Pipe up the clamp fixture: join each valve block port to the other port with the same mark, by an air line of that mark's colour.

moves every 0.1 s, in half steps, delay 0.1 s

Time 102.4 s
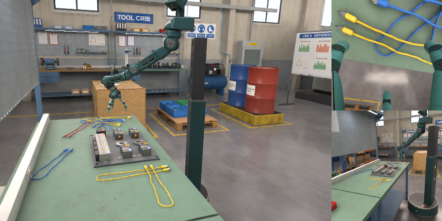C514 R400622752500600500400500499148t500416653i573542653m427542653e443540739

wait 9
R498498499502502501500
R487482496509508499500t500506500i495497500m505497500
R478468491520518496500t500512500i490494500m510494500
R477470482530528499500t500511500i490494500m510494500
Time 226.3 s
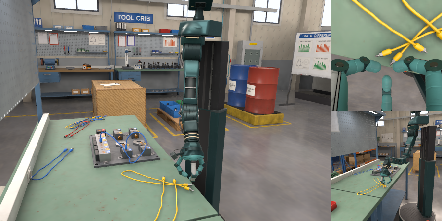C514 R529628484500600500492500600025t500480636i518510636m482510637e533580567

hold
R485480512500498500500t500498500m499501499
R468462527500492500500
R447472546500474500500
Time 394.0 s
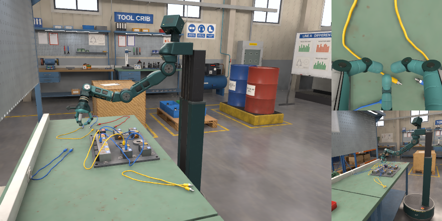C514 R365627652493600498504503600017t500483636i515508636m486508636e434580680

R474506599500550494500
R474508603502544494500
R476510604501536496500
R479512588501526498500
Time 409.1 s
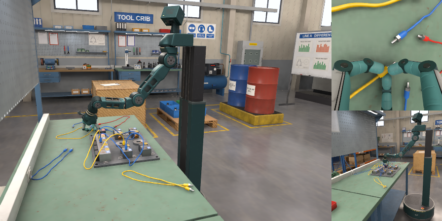C514 R378638665500584554586473543010t500486636i508505633m487508636e453584669

Rt500509494m512493491
Ri499499500
R500496500
R500492500
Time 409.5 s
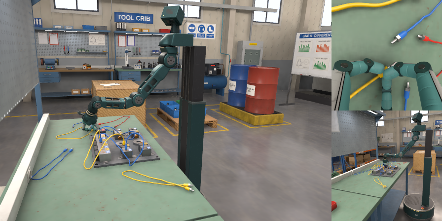C514 R378638665500584554586473543004t500486636i502501628m487507636e453584669

R500484500
R500474500i500500502
R500458500496496499500
R501440498489490496500
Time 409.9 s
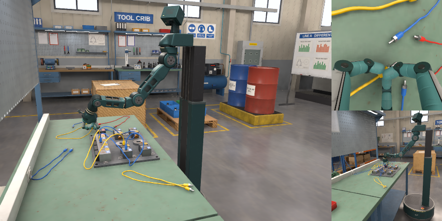C514 R378635665500584554586473543003t500486636i501501628m488507636e453584669

R510424482481482494500
R523414457473476491500
R534414435472474491500i501500503
R542424417472474489500
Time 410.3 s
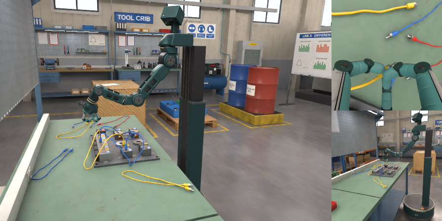C514 R380619660497591542578476557003t500486636i501501628m488507636e453585670

R549434409472474489500
R552436407472474491500
R558438414473474491500t500508495i502501504m511493491
R563436418472474489500
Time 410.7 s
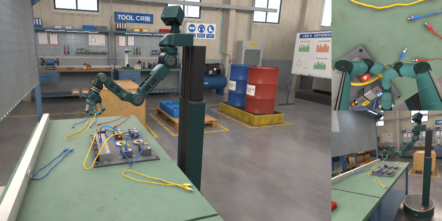C514 R390604641497598522563485576003t500486636i501501628m488507636e452582666

R571440424470472488500m511493491
R583446433470472488500t500507495i503501504m510493491
R599460448470472488500m510494492
R610480467471470486500i504502505m509494492
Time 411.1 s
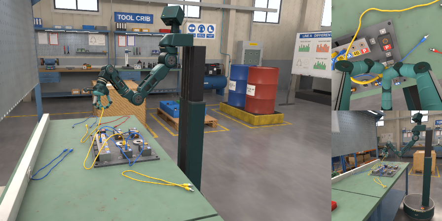C514 R407591624501600500545499589003t500487637i501501628m487507637e453581663

R617502484471472484500t500506495m509494492
R618524501474476483500m509494492
R614542512477480482500i503501504m509494492
R606558516480484479500
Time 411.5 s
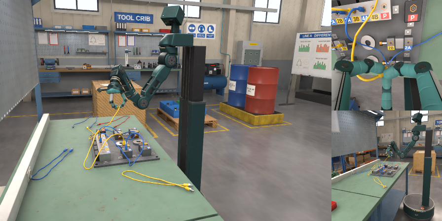C514 R432591620512598482526515595004t500486637i503502629m487507637e463590668

R593576518482488473500t500507495i502500503m510493491
R572594517481492468500
R544594512484496472500
R519580506489498477500t500506495i503501504m509494492
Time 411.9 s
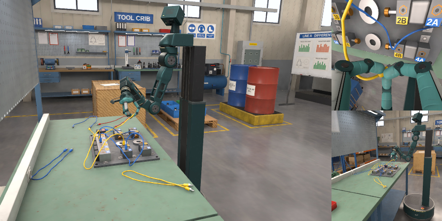C514 R452606624532590470520524595004t500486637i503502629m487507637e482601681

R502552501494498487500t500505497i504502505m507495494
R498524499497500495500i504502505
Rt500505496i503501504m508495493
Ri501500502
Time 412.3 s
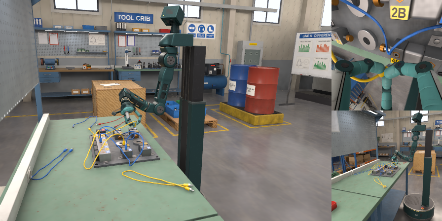C514 R455618625542584465522527594006t500486637i504503630m487507637e489603685

Ri500499502
Ri501500502m508495493
hold
hold
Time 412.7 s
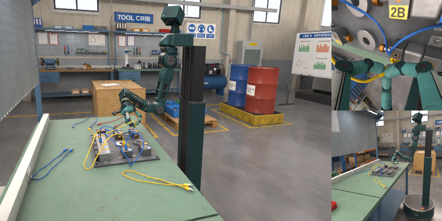C514 R455618625542584465523527594006t500486637i505503631m487507637e489603685

hold
hold
Ri500499501
hold
R501506496497500501500
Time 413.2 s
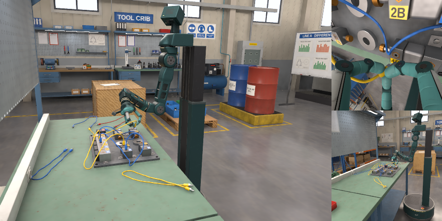C514 R455618625542584466523527594006t500486637i505503631m487507637e489603685

R505518491494500504500
R508524490494500506500
R504520495
R501514498
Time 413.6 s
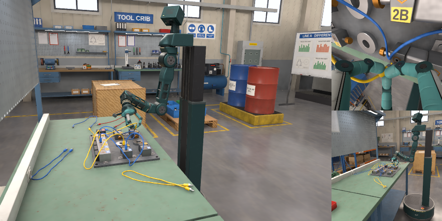C514 R456622623540584463522531593006t500486637i504503631m487507637e492604686

R498508499
R498506499
R500504500
Rt500505497m509496493
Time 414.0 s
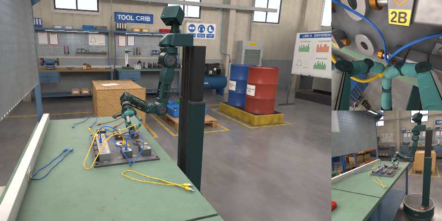C514 R455624623540584462522531592005t500486637i504502630m487507637e493604687

Rt500506496i500499501m510496492
Rt500505497i501500502m509496493
R497500501i501500502m509496493
R497500503501500503500i501500502m510496493
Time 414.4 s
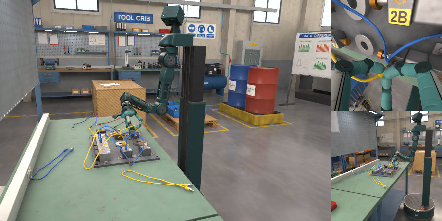C514 R456624623539584463522531593005t500486637i503502630m487507637e493604687

R494500504503500505500t500506496i500499501m511496492
R494500506504500506500i499498500m512495491
R491500508506500506500t500507495i499498499m512495490
R491500508506500506500i499498499m512495490
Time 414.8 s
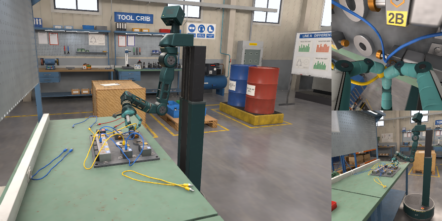C514 R454623624536586464521530593005t500486637i503502630m487507637e493604687

R492500506506500506500i499498500m512495490
R492500506506500506500i499499500m512495490
R492502506506502508500i499498500m513495490
R492504506506502508500i499498500m513495490
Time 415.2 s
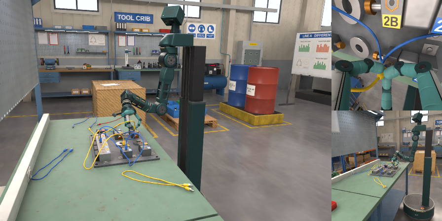C514 R453623625532589468520526594005t500486637i503502630m487508637e492604686

R494504504504500506500i498498500m513494490
R497504503501500504500t500508495i498498499m514494489
R499504502499500504500i497497498m514494489
Rt500510493i496498499m513492490
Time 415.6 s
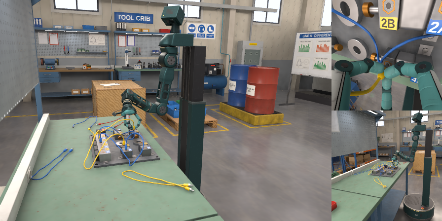C514 R452624626528591469519526595006t500486637i504502630m487508637e493604686

hold
hold
R499508504499500504500
R499510504497500503500
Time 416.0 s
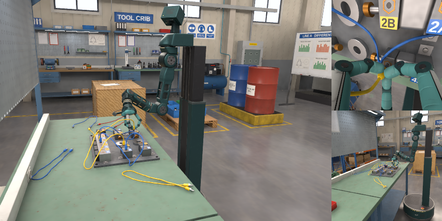C514 R452624626527591469519527595006t500486637i504502630m487508637e493604687

R498510499506500496500
R497510497514500490500t500510494i497498500m512493492
R498510499505500497500
R501512504494500506500
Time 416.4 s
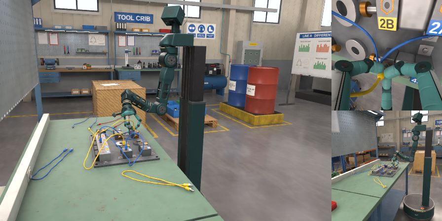C514 R452624626530591472519523596006t500486637i504502630m486508637e492604686

Rt500509494i498499500
R499508502503500499500m512493492
R498504499t500508495m511494493
R498500499i499499500
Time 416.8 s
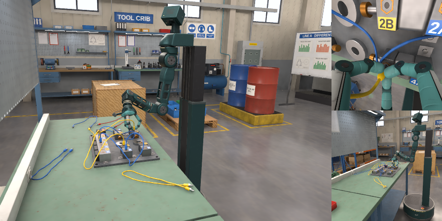C514 R452625626528591470519525595006t500486637i504502631m486508638e493604687

Rm510494493
R500500500t500507495i499500500
Rt500507496i500500501m509495494
Rt500506496
Ri501500501
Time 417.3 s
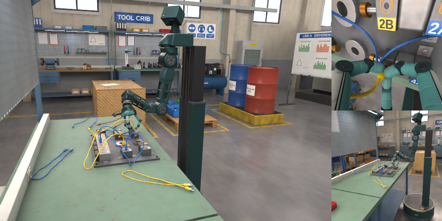C514 R452625626528591471519525595006t500486638i504502632m486508638e493604686

Rt500504497i503502502m506496496
Rt500500498i507504503m502499497
Rt500498499i509505504m500500499
Rt500497499m499500499
hold
R500500500502500501500m500500499
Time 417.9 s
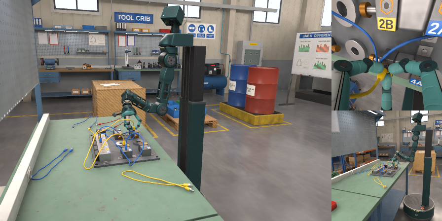C514 R452625626528591471519525595014t500484637i512507636m486508637e493604686

R501498498511500510500
R504496495521500520500
R506496494525500525500
R506496494527502526500t500501500
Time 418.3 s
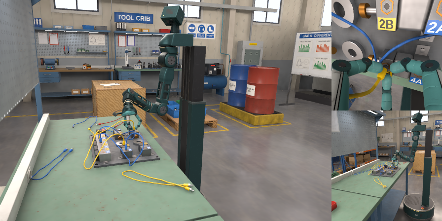C514 R452625626521595478517518597016t500483636i513508636m486508636e493604685

R506496496527502526500
R507496498524500523500
R505496497515500513500
hold
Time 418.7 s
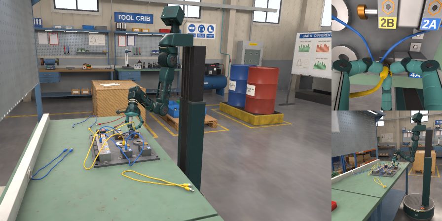C514 R453624626502600498516502599015t500484636i514508636m486508636e494604682

hold
R499500502500500500500
Ri498499500m502499500
Ri496498500m504498500
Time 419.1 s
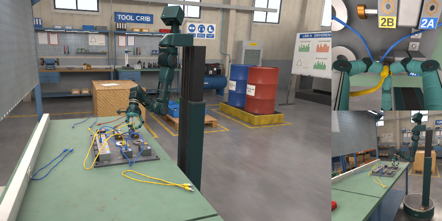C514 R453624625500600500516500599015t500484636i513508636m486508636e494604682

hold
Ri496497500m504498500
R500500500i496497500m499500500
Ri496497500
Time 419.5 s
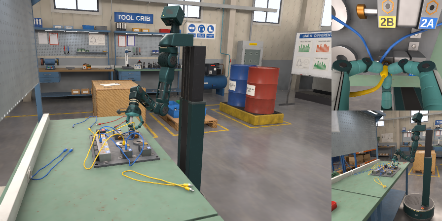C514 R453624626500600500516500599010t500484637i509505637m489506637e494604682

Rt500504498i496498497m505497497
Rt500510494i489493490m514492490
Rt500515490i483490483m520489484
Rm519489484
Rt500515489i481489481m521488482
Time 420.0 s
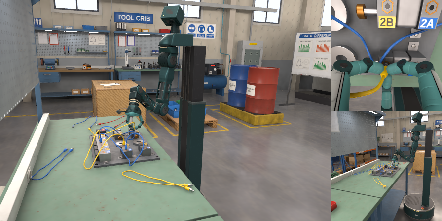C514 R453624626501600500516500599008t500485636i508504636m489506636e494604682

Ri482489482
Rt500514490i482490483m520489483
R501506498t500516488i480488480m522487480
R501512498502500501500t500518486i478487477m524486477
R500518500503500499500t500519485i476486474m526485474
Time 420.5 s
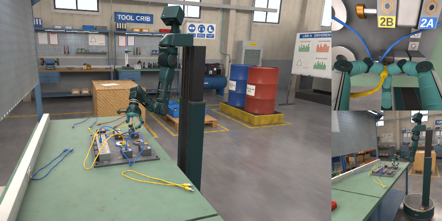C514 R453624626500600500516500599007t500486636i508504636m489506636e494604682

R500524500
R501528498503500497500
R503532499i476486475
R504530499503500497500
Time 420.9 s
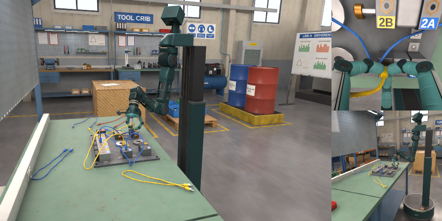C514 R453626626501600501516499599008t500486635i508505636m489507636e494604682

R504536499
hold
R504532499
R503520497504500499500
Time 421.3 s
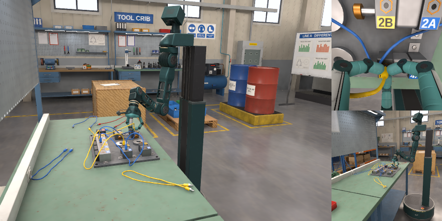C514 R453626626501600500517500599008t500486635i508505635m489507636e494603682

R503508497502500501500
R503506497
hold
hold
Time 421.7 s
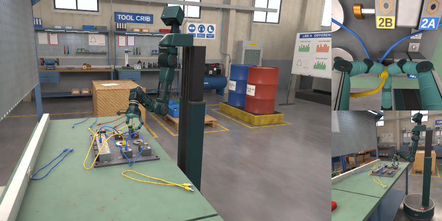C514 R453626626501600500517500599007t500486635i508505636m489506637e494604682

R501500498500500500500
hold
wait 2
R500500500
hold
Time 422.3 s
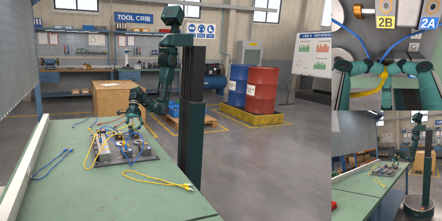C514 R453625626501600500517500599007t500486636i508504636m489506637e494604682

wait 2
Rm526485474
Rt500513491i484491484m519489483
Rt500501497i499499495m504498494
Rt500494501i509505500m494503499
Rt500493501i511506500m493504499
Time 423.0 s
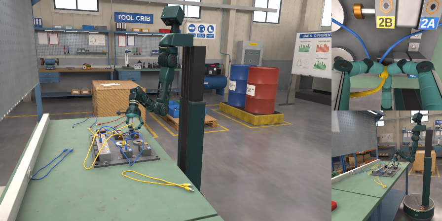C514 R453625626501600500517500599008t500485635i508505635m489506636e494604682

Rt500493502i511506502m492505501
Ri505503501m496502501
Ri501501501
R501494498m501500500
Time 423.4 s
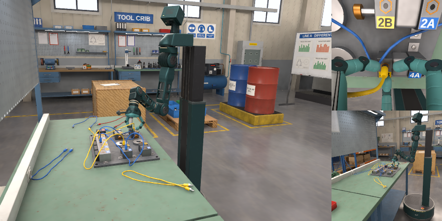C514 R453625626501600500517500599027t500478637i519511636m481511636e494604682

R503470497499500502500
R503438499497500503500
R497406503493500508500t500501500
R485392514489502513500
